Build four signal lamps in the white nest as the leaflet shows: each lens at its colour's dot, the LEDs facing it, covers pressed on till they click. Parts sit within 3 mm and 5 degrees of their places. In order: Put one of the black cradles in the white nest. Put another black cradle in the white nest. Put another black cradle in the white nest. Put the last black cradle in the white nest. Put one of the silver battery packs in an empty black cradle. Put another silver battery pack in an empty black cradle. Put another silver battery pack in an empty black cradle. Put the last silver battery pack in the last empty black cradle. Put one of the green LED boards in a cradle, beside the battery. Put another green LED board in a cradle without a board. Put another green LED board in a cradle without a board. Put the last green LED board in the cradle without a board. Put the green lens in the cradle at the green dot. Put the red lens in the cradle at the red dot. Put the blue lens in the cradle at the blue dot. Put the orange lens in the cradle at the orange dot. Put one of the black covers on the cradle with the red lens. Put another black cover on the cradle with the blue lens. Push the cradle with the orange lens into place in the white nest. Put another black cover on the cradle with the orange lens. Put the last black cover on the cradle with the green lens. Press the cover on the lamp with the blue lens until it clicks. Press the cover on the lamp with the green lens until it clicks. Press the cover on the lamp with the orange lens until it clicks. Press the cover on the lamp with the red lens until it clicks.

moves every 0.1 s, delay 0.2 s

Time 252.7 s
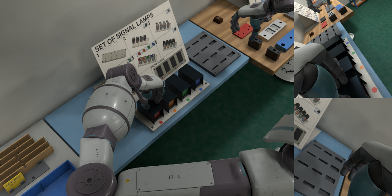C552 R607753539500600500431500572062t522517653i530599654m506599655e738678509 L506772458500600501429501430026t522465653i530419655m506419655e471696333

L500509500
L500512500
L500514500t500498500
L499515500
Li500499501m500499500
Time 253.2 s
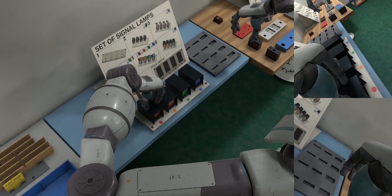C552 R607753539500600500431500572062t522517653i530599654m506599655e738678509 L506772458500600501429501430026t521466653i530420654m506420655e471697333

hold
Lt500497499
hold
L499513500i501498501
L499502499
L499488498t500498500i501495501m500498500
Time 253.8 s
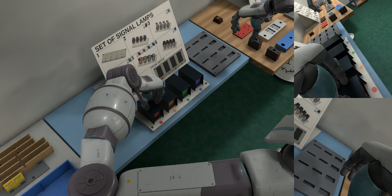C552 R607753539500600500431500572062t522517653i530599654m506599655e738678510 L506772458500600501429501430026t521466653i530420654m506419655e471697333

L499470493t500504500i500492500m500495500e499483492
L497457486t500509500i499491499m500492499
L494460472t500512500i499491499m500490500
L491471462t500512500i500491500m500489500
L488481455t500512500i500491500m500489500e508491455
